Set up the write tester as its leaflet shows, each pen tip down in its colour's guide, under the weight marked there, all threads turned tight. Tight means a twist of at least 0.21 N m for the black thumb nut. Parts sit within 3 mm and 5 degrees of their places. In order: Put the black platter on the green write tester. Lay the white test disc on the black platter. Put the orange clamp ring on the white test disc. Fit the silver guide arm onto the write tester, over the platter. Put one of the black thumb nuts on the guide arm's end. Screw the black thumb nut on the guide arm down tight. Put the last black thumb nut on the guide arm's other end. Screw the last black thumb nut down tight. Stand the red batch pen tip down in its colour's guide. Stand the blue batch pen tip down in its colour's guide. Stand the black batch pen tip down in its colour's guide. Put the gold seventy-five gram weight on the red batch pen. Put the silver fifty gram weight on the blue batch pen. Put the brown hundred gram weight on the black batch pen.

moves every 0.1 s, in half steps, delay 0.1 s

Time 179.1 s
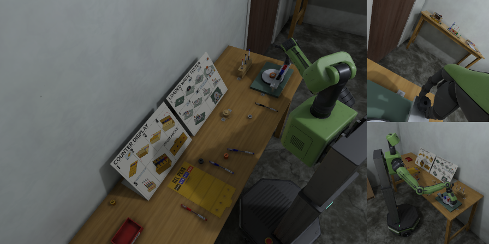C553 R635799579500600500564500577005t503531625i528558626m507545569r490541561e646766492

Rt512508498i493491496
Rt514509497i493491495
Rt515509498i494490496
Rt515510498i494490496
Rt514511497
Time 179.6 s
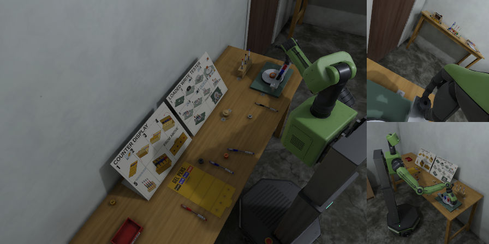C553 R635799579500600499564500577009t506529624i520561626m507545569r490541561e646766492

Rt510497501i496502500
Rt509494500i499505500
Rt508493500i500507500
Rt501497500i503504500
Rt492500500i508501500
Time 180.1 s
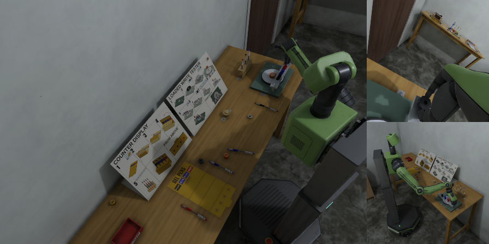C553 R635799579500600499564500577018t516522624i516566625m507545569r490541561e646766492

Rt486504500i513496500
Rt485507500i513493500
Rt492508500i508492500
Rt501510500i500491499
Rt508512499i494488497
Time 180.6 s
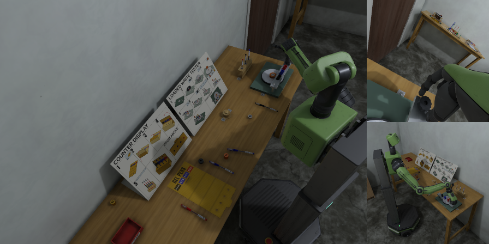C553 R635799579500600499564500577008t500529624i532560626m507545569r490541561e646766492

Rt509512499i492488496
Rt511508500i494491497
Rt511508499i494491497
Rt511508498i494491496
Rt512508498i493491496
Rt513509498i493491496
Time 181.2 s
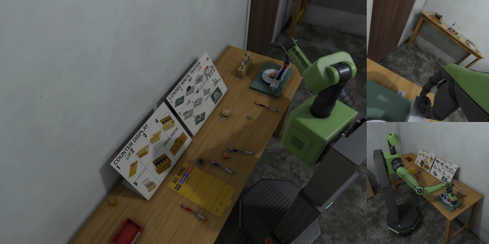C553 R635799579500600500564500577006t503530624i527559626m507545569r490541561e646766492

Rt514509498i493491496
Rt515510497i494490496
Rt515511497i496489496
hold
Rt509496501i498504500
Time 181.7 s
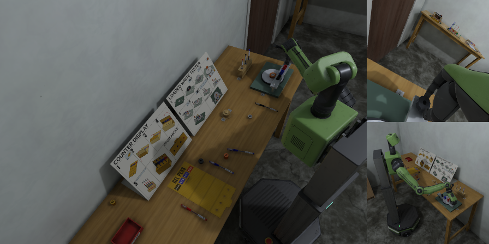C553 R636800579500600499564500577009t508528624i517561625m507545569r490541561e646766492

Rt508493501i499507501
R491498503t506493500i500506500
R498500502t497498500i506503500
Rt488502500i512498500
Rt485506500i515494500
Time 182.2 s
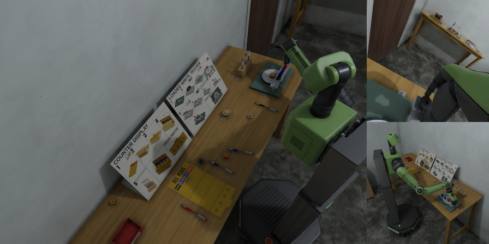C553 R634799579500600499564500577019t512522624i519567626m507545569r490541561e645766492

Rt489508500i510493500
Rt497509500i502492499
Rt505512500i495489498
Rt510513499i493487497
Rt511508499i494490497
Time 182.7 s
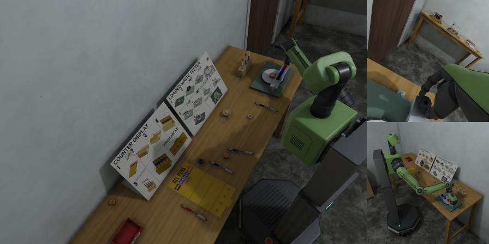C553 R635799579500600499564500577004t501532625i530557626m507545569r490541561e646766492

Rt511507499
Rt511507499i494491496
Rt512507499i493491496
R498498498t514508498i493491496
Rt515508498i493491496
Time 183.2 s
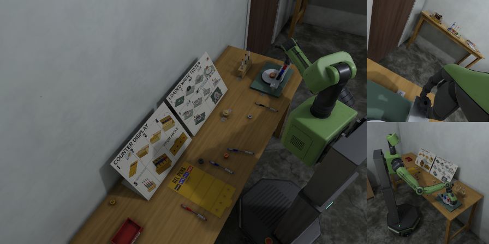C553 R635800579500600500564500577006t502531624i526559626m507545569r490541561e646766492

Rt515509497i494490495
Rt515510497i495489495
Ri496488496
Rt509509498i498490497
Rt508502500i499497499
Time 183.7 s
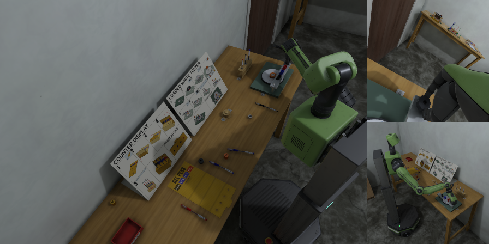C553 R635800579500600499564500577010t509528624i516561625m507545569r490541561e646766492

Rt508495501i500505500
Rt508493501i500506500
hold
hold
Rt500499500
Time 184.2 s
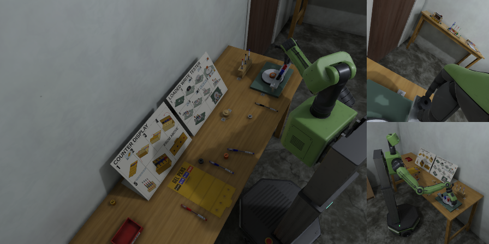C553 R634799579500600499564500577019t517522624i515567625m507545569r490541561e646766492

hold
R500500500t500501500i500501500m500500501
Rt499502500i500503500m500500502r500499504
Rt498502500r500499505
Rt499505500i500496500m500499504
Rt499505500
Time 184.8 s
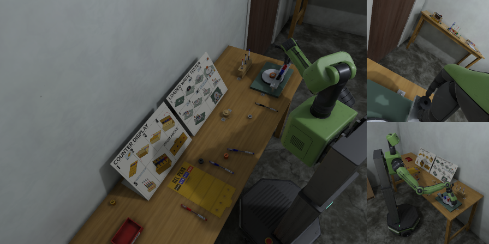C553 R635799579500600500564500577020t516523624i516570625m507545571r490540565e646766492

Rt500502500
Rt500500499i500495500
Ri500495500
Rt500502500i500499500
Rt500508499i500496498m500500499r500500499
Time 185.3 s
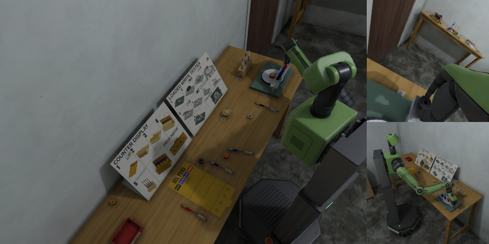C553 R635799579500600500564500577015t515524624i515564626m507544574r490540566e646766492

Rt501512498i501492497m500500497r500500497
Rt501514497i502490497
Rm500500497r500500497
Rm500500497r500500497
Ri501490497m500500497
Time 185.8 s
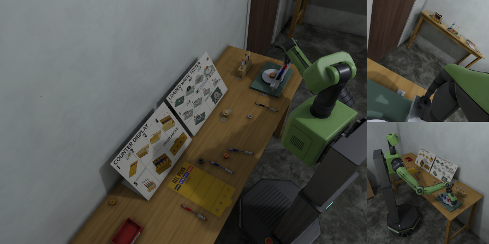C553 R635799579500600499564500577013t515526624i516563625m507544571r490540563e646766492

Rm500500497r500500497
hold
Rm500500497r500501497
hold
Rm500500497r500501498
hold
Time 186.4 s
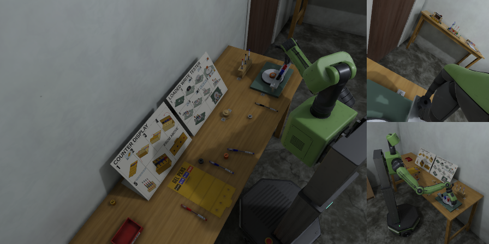C553 R635799579500600499564500577013t515526624i516563625m507544566r490541558e646766492

Rm500501498r500501498
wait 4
Rt501506498i501494498m500500501r500500501
Rt500496500i500504500m500500502r500499502
Rt498495500i502505500m500500503r500499503
Rt493498500i507503500m500500503
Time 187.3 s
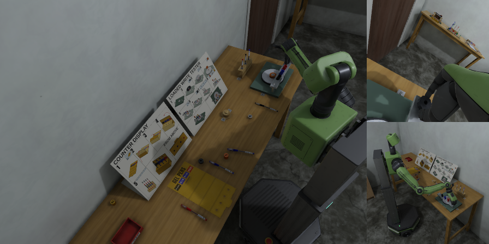C553 R635799579500600500564500577016t515524624i516565625m507545565r490542557e646766492

Rt487503500i513498500r500500502
Rt485507500i514493500m500500502
Rt490508500i509492500r500500502
Rt498509500i501491499m500500502
Rt507512500i495489498
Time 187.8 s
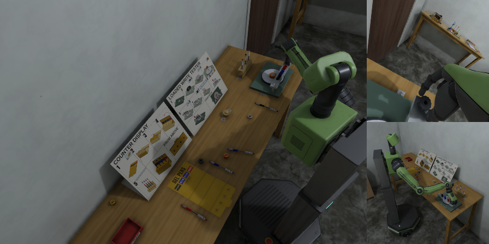C553 R635799579500600500564500577009t499529624i532560625m507545568r490542560e646766492

Rt510512499i492487496
Rt511507500i494490497
Ri494491496
Rt511506499i493491496r500500501
Rt512507498i492491496m500500501
Rt513507498i492491496
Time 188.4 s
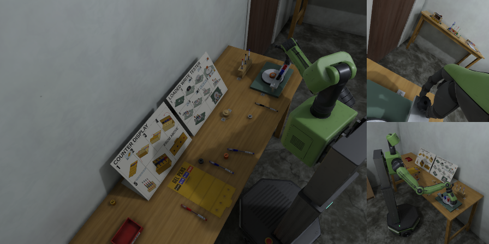C553 R635799579500600500564500577004t502532625i528558625m507545569r490541561e646766492

Rt515508498i493491496
Rt516509498i494490496
Rt516509498i495489496
hold
Rt511495501i497503500
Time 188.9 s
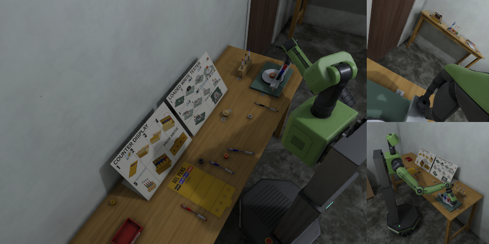C553 R636800579500600499564500577007t506530623i517561625m507545570r490542562e646766492

Rt511492501i499507500
R491496503t509492501i499507500
R498498502t499497500i504504500
Rt489501500i511499500
R502500498t483505500i515495500
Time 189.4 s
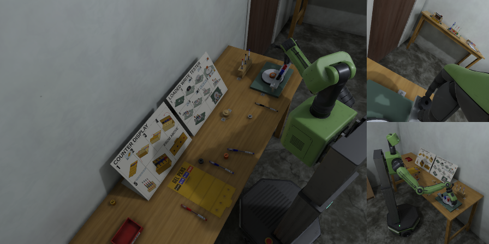C553 R634799579500600499564500577019t514522625i517567625m507545570r490542562e645766492

Rt486508500i513492500
R500500500t494509500i505492500
Rt504511499i498489498
R500500500t510513499i493487497
Rt511508500i493490497
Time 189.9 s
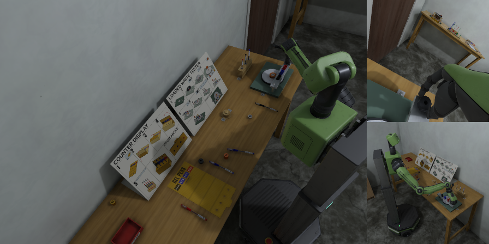C553 R635799579500600500564500577005t500532625i531558625m507545570r490542562e646766492

Rt510506500
Rt511506499
Rt511507498i493491495
Rt513507498i493491495
Rt514508498i492491496
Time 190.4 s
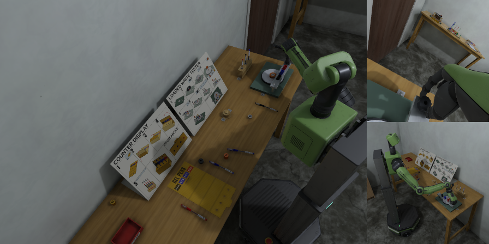C553 R635800579500600500564500577005t502531624i527559625m507545570r490542562e646766492

Rt515508498i493491496
Rt516509498i494490496
Rt516509498
Rt512509498i499490497
Rt511503499i499496498
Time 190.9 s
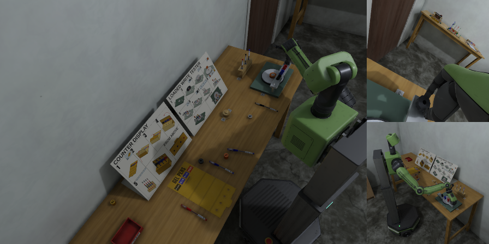C553 R636800579500600499564500577008t506530623i517560625m507545570r490542562e646766492

R492496501t510494501i498504500
Rt510491501i498507500
hold
R500498500t502497500i500503500
hold
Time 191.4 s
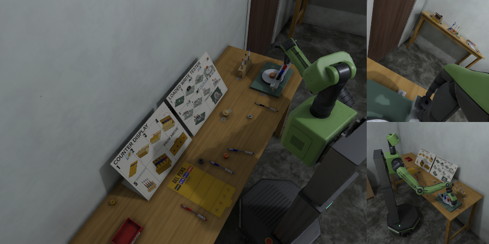C553 R634799579500600499564500577019t516522624i515567625m507545570r490542562e645766492

Rt499500500i501501500
R502500500t500501500i500501500
Rt499502500i500502500m499500502r500499503
Rt499502500r500499505
R498500500t499499500i500503500r500499504
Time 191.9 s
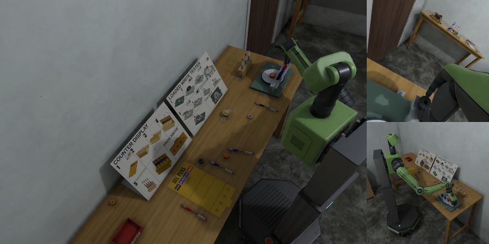C553 R635799579500600499564500577020t516522624i515569625m506545571r490541563e646766492

Rm500499501
Rt500499500m500499501
hold
R500502500m500499501
hold
Rm500500501
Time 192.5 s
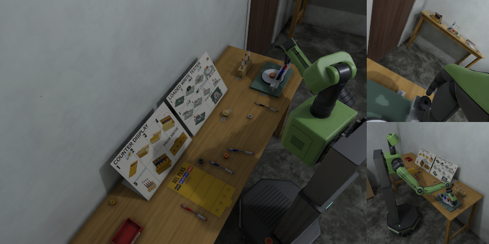C553 R635800579500600500564500577021t515521624i515572625m506544573r490540566e646766492

Rm500500501
R500502498
hold
R500502500
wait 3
R500502500
hold
hold
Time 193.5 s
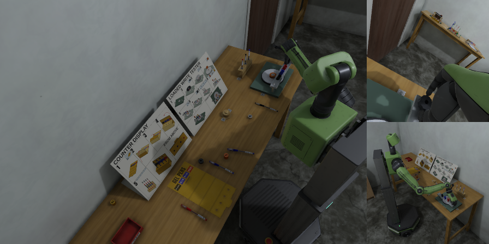C553 R635800579500600500564500577021t515521624i515572625m506544574r490540566e646766492

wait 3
R500502500
hold
hold
R500500500
Rt500500501
hold
hold
Rt501499500
hold
Rt501507499i500497500
Rt500506500
Ri500496501
Rt500499500i500497501
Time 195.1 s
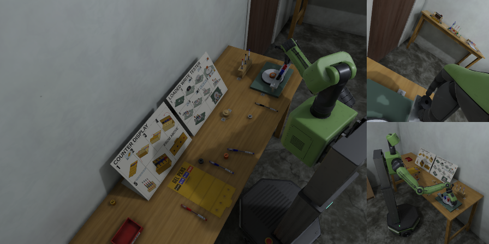C553 R635800579500600499564501577017t515524625i515570625m506544574r490540566e645766492

Rt500499499i499495500
Ri500493499
Ri500493500
Ri500494500
Rt500503500i500497499
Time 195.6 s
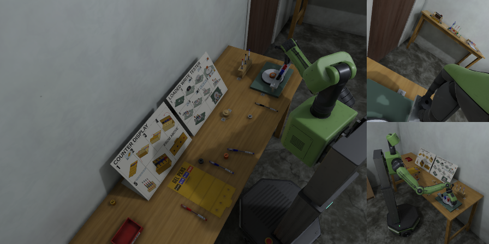C553 R635800579500600499564501577015t515523624i515563626m506544574r490540566e646766492

R500502498t501508499i501493497m500500498r500500498
Rt501513497i502489495m500500497r500500497
Rt501513497i502488496
R500504500t501513497m500500497r500500497
Rm500500497r500500497
Rm500500497
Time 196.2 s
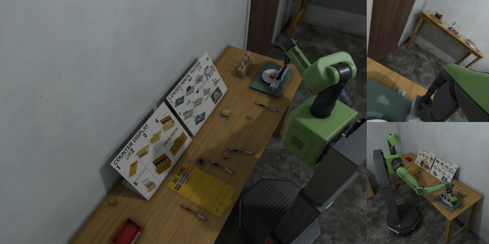C553 R635801579500600499564501577013t515525624i515562625m506544571r490540562e645766492

Ri502487496m500500497r500500497
hold
Rm500500497r500501497
hold
Rm500500497r500501498
hold
Rm500501497r500501499
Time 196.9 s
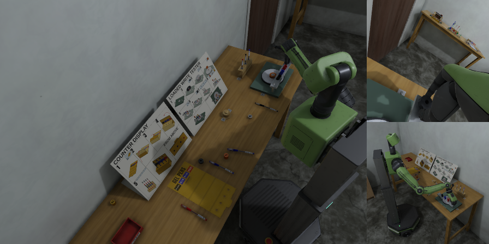C553 R635801579500600499564501577013t515525624i515562625m506544565r490541557e645766492

hold
hold
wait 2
R498484500t501506499i501494498
R496468499t501500500i500499500
R494458499t500498500i500501500
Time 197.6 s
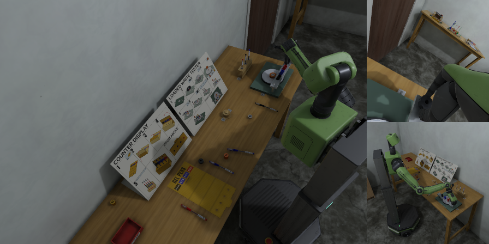C553 R635800579500600499564501577013t515525624i515562625m506545563r490542556e645766492

R494462497t500497500i500502500
R498478498t500492500i500510500m500500502r500499502
Rt500489500i500515500m500497504r500499505
Rt500493500i500513500m500498508r500498506
Rm500499507r500499506
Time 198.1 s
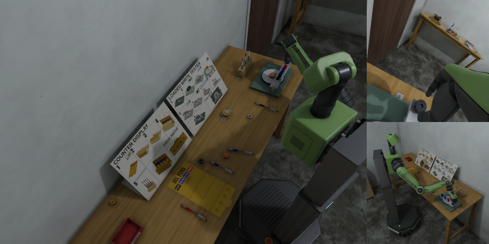C553 R634793579500600500564500577022t515520624i515569625m506545564r490542557e645764493

R498500498m500501506r500499505
Rm500501504r500500503
Rt500499500i500502500m500500503
R500500500t500494501i501508501m499501512
Rt500484501i504516501m498509532
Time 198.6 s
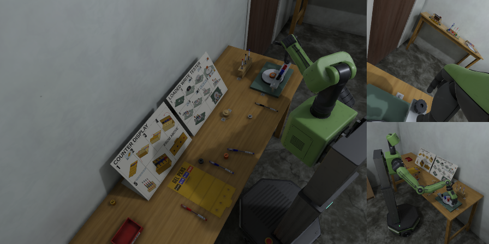C553 R634793579500600500564500577032t515514624i515579625m507543574r490540565e645765493

Rt500478499i507522499m499538547
Rt500480498i506515499m500559538r500500501
Ri505509498m502545518
Ri502504499m502526502
Rm501511499
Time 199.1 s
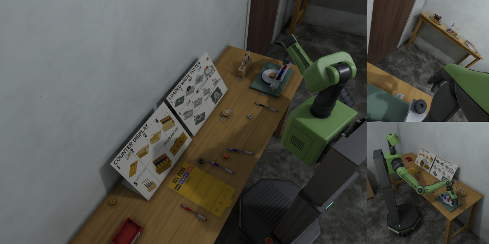C553 R634793579500600499564500577095t515489623i523603625m506595626r490540566e645765493

hold
R500500500500496498500t500508501i500488501m500489500
R500500500497490495500t500512501i500486501m500487500
R498500500495484493500t500515501i500487500m500488500
R498498502493480491500t500513500i500489500m500488500
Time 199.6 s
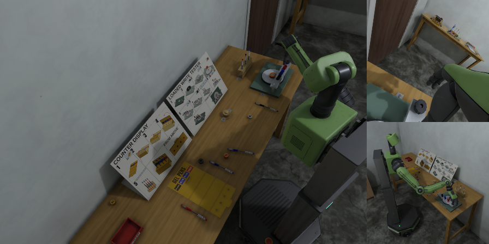C553 R634793579502600499562500579085t515495624i523595626m506595625r490540566e645765493

R498498502494478489500t500513500i500488500m500488500
R498500502494476489500t500513500i500488500m500488500
R496500499494476489500t500512500i500488500m500488500
R496500499494478489500t500510500i500489500m500489500
R498500500496480489500t500509500i500495500m500495500
